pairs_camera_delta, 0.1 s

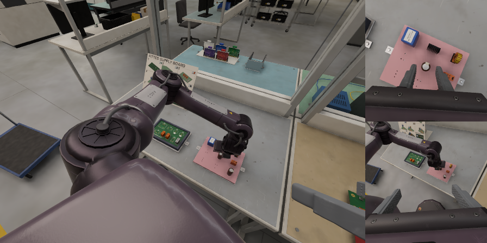R 209 96 195, -22 1 97, 97 7 22, 110. L 201 146 731, 8 31 95, 98 15 -13, 41. Base. Camera 742, 0 -66 -75

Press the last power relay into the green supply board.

R: position x=+0 y=+0 z=+0 | L: position x=+38 y=+16 z=-9 rotation rx=+0.0 ry=+7.8 rz=+8.2 | base forward=+0 left=+0 turn_left=+0.0
